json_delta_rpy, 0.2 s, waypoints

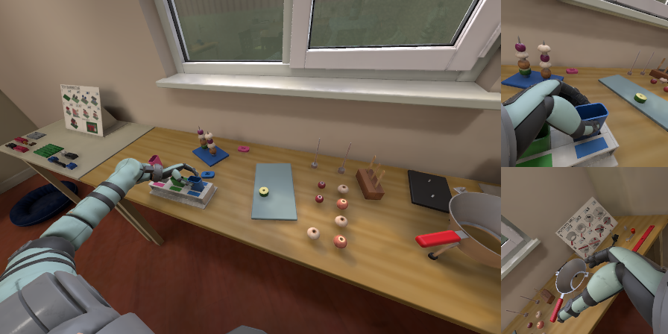R 339 -405 344, 64 72 -29, 64 -70 -31, 81, tips 13 -10 103, 18 89 104, 3 90 105. L 449 491 89, 12 -79 -60, -99 -16 2, 23, tips 13 -20 104, 18 -55 105, 4 -55 105. Base. Head 29 33. Camera 160 44 561, 62 41 -67, 48 -87 -8

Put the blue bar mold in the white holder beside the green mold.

{"right": {"rotation": {"roll": 0.0, "pitch": -0.1, "yaw": 0.0}}, "left": {"position": {"x": 0.0, "y": -0.2, "z": -12.5}, "rotation": {"roll": 0.1, "pitch": 0.0, "yaw": 0.0}, "grip": 0.10, "thumb": {"thumb_x": 0.9, "thumb_y": -13.8, "thumb_z": -3.6}, "index": {"index_x": -1.3, "index_y": 8.1, "index_z": -2.5}, "middle": {"middle_x": 0.0, "middle_y": 4.5, "middle_z": -1.4}}, "base": {"forward": 0.2, "left": -0.1, "turn_left": 0.0}}
